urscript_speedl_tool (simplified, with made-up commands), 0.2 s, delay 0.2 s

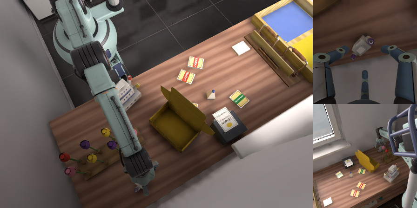R -80 895 19, -1 99 -15, 95 -4 -31, 87, tips 0 -51 146, 45 25 146, -45 26 146. Base. Camera 1007, -3 93 36, 100 3 0

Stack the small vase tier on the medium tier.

speedl(in_tool([0.003, -0.002, 0.015, -0.02, -0.02, -0.01]), a=5)
rq_move(98)
set_thumb([0.000, 0.000, 0.000])
set_index([0.000, 0.000, 0.000])
set_middle([0.000, 0.000, 0.000])
set_base([0.000, 0.000, 0.00])
